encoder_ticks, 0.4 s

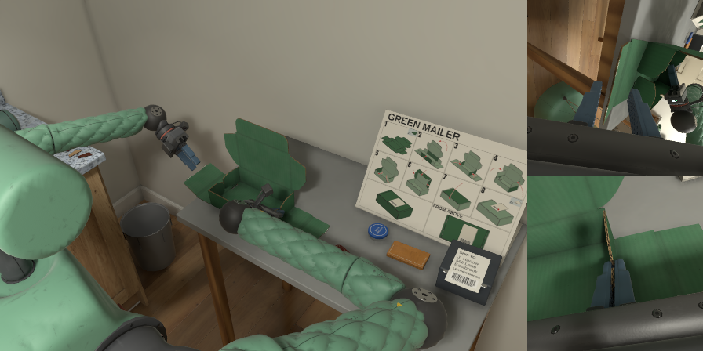R joints 64 19 -90 110 9 -91 90, 748 117 35, 82 -1 -57, -1 -100 0, 2. L joints 60 67 -72 82 135 -73 -3, 772 487 46, -1 -80 -60, -2 -60 80, 34. Torso joints 690. Base. Camera -45 -540 1007, 58 52 -63, 62 -78 -7
2775,2265,1029,3298,2145,1010,3074,2,2730,2815,1224,2978,3582,1222,2016,34,690,0,0,2048

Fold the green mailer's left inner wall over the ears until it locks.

2775,2265,1028,3296,2144,1011,3074,0,2716,2809,1228,2980,3592,1232,2010,34,690,0,0,2048
